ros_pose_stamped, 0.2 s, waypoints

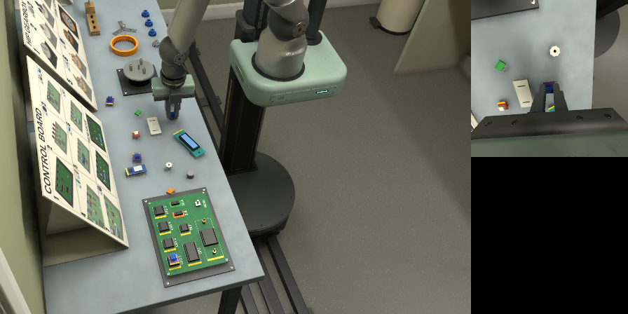R 117 -348 36, 0 0 -100, 6 100 0, 13. Base. Camera 1128 -618 1087, -59 29 -76, 31 94 11
pose: {position: {x: 0.1165, y: -0.3480, z: 0.0357}, orientation: {x: 0.028, y: 1.000, z: 0.000, w: 0.000}}
gripper: {position: 0.0129}
base: {forward: 0.0000, left: 0.0000, turn_left: 0.000}

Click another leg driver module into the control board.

pose: {position: {x: 0.1486, y: -0.3566, z: 0.0549}, orientation: {x: 0.070, y: 0.998, z: 0.001, w: 0.000}}
gripper: {position: 0.0000}
base: {forward: 0.0005, left: 0.0000, turn_left: 0.000}
